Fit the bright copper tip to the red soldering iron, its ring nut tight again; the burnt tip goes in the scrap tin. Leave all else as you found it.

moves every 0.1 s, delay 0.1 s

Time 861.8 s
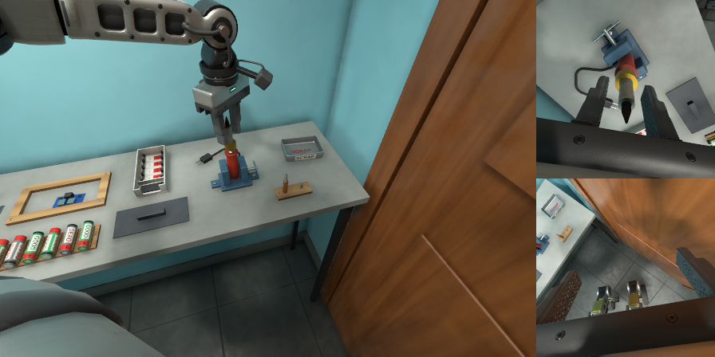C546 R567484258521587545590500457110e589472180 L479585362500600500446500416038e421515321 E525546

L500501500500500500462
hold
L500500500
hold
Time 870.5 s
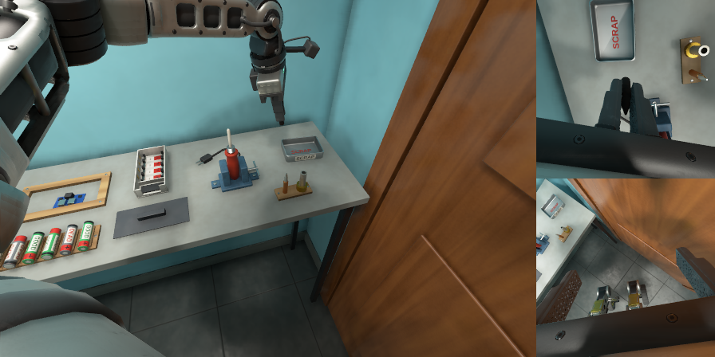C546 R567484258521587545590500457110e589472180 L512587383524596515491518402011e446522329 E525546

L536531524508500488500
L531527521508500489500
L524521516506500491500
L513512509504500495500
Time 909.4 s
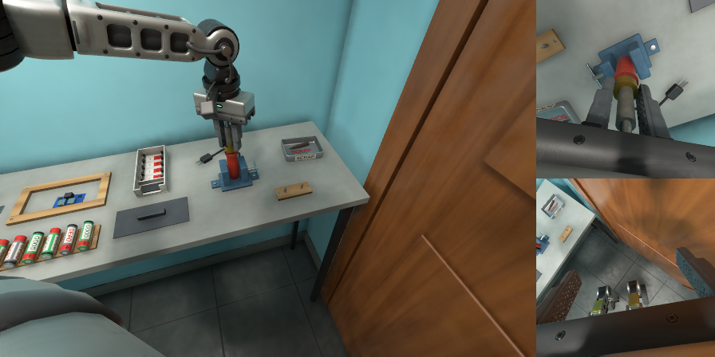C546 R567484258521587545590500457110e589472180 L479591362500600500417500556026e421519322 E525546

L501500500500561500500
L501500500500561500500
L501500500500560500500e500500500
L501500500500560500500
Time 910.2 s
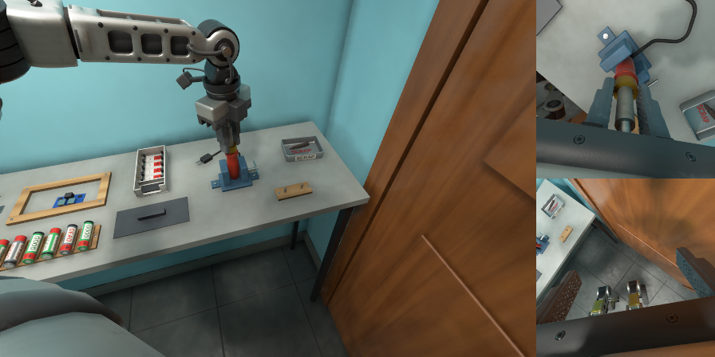C546 R567484258521587545590500457110e589472180 L479592362500600500574500568026e421522322 E525546

L501500500500561500500
L501500500500561500500
L500500500500561500500e500500500
L500500500500557500500
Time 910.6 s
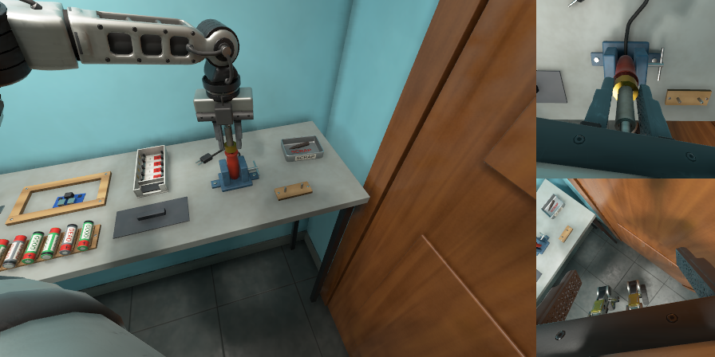C546 R567484258521587545590500457110e589472180 L479591362500600500599500485027e420523322 E525546

L500500500500537500500
hold
L500500500500503500500
hold
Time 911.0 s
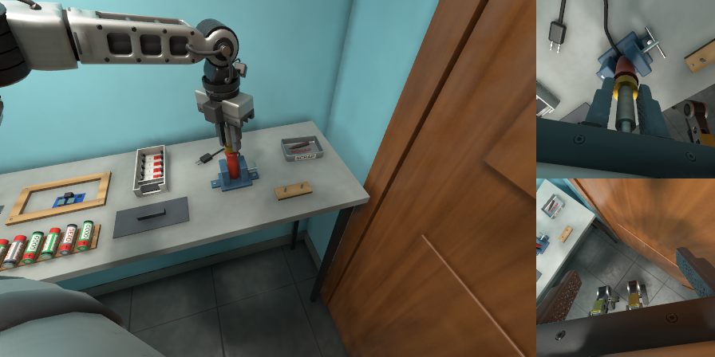C546 R567483258521587545590500457110e589472180 L479591362500600500584500445027e420523322 E525546

hold
L500500500500515500500
L500500500500527500500
L500500500500520500500
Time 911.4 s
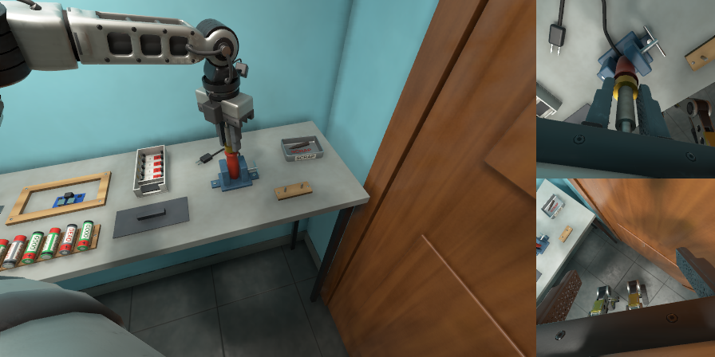C546 R567484258521587545590500457110e589472180 L479591362500600500575500434027e420523322 E525546

hold
hold
L500500500500502500517
hold
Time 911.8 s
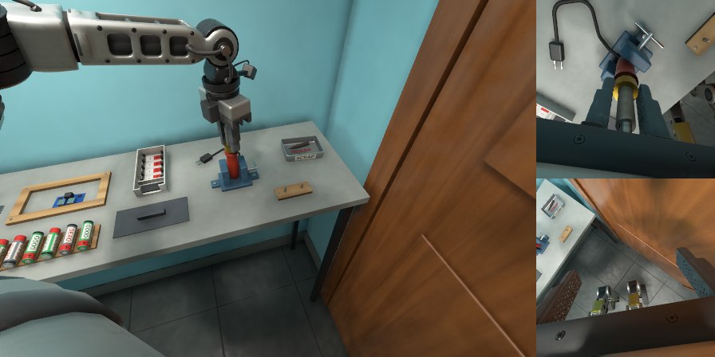C546 R567484258521587545590500457110e589472180 L479591362500600500567500426027e420523322 E525546

hold
hold
L500498499500499501536
L500485499500493500500
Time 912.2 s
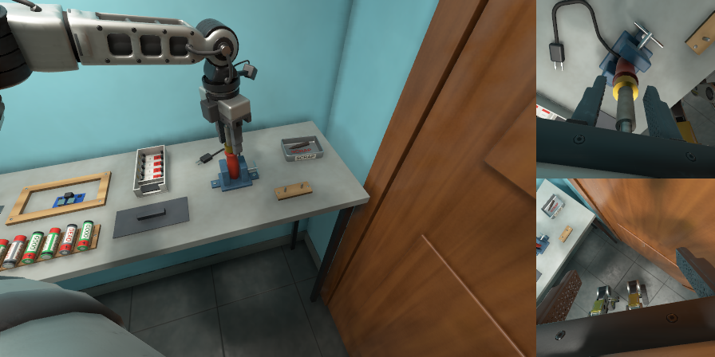C546 R567484258521587545590500457110e589472180 L479591362500600500566500425058e420523322 E525546

L500469500500487500500
L500456500500481500500e500481497
L500449499500478500500
L496449494500479500500
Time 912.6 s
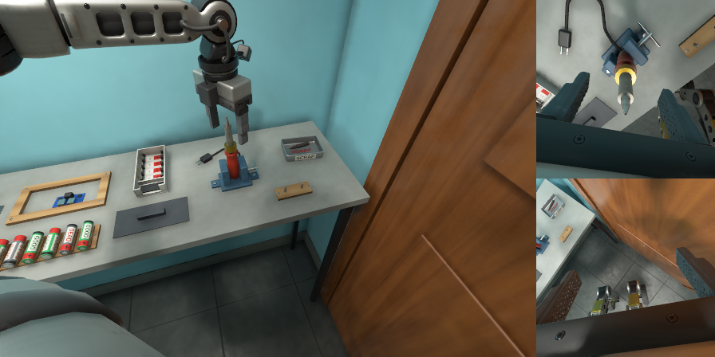C546 R567484258521587545590500457110e589472180 L479577361500600500581500442080e419516320 E525546

L489454487500482500500
L479466475499490500500
L472478466499496500500
L472486466
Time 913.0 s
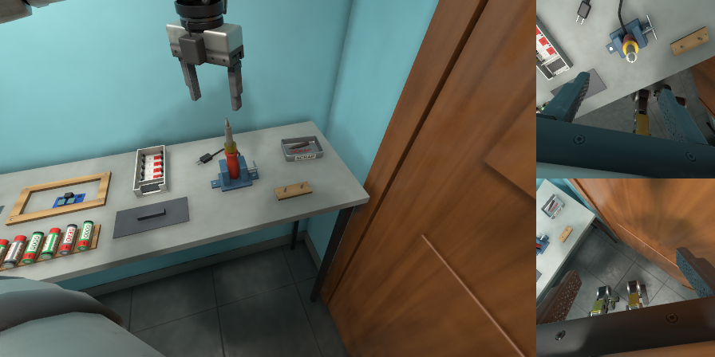C546 R567484258521587545590500457110e589472180 L472559353500600500592500460080e410514314 E525546

L478490473
L488495485
L497499495
hold
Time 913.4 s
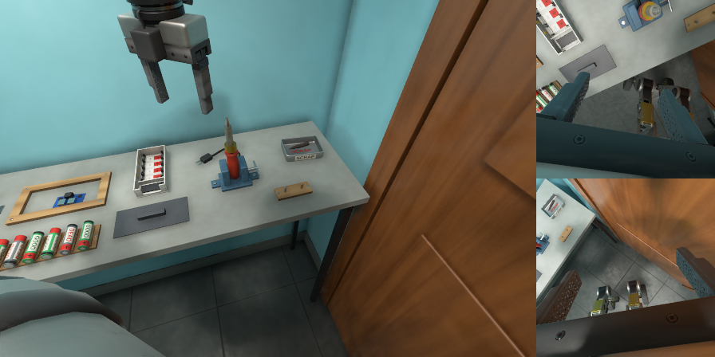C546 R567484258521587545590500457110e589472180 L465555344500600500592500461080e403515309 E525546

L500501500
hold
hold
hold
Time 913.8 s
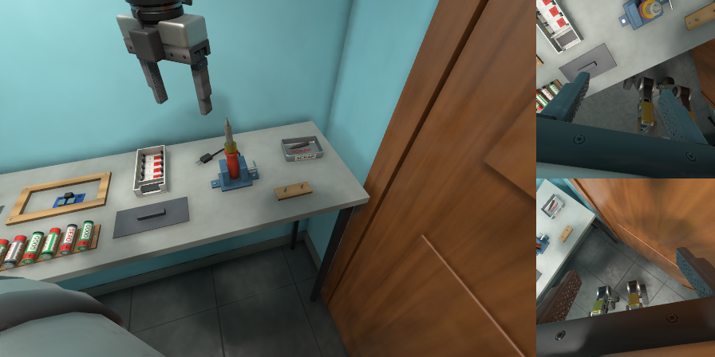C546 R567484258521587545590500457110e589472180 L465555344500600500592500460080e403515309 E525546

hold
hold
hold
hold
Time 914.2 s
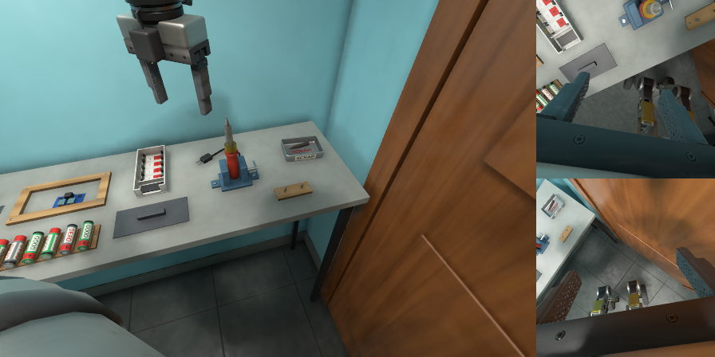C546 R567484258521587545590500457110e589472180 L465556344500600500592500460080e403515309 E525546

hold
hold
hold
hold
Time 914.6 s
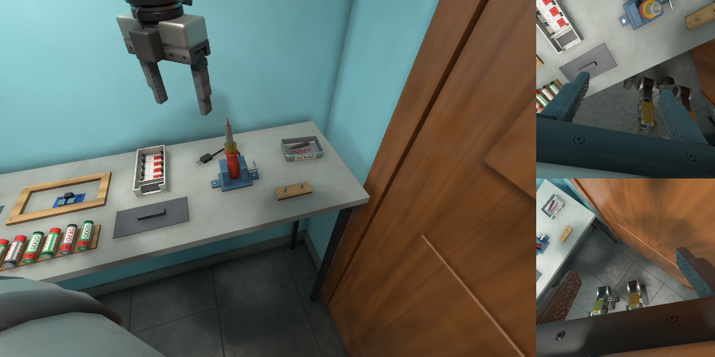C546 R567484258521587545590500457110e589472180 L465556344500600500592500460080e403515309 E525546

done
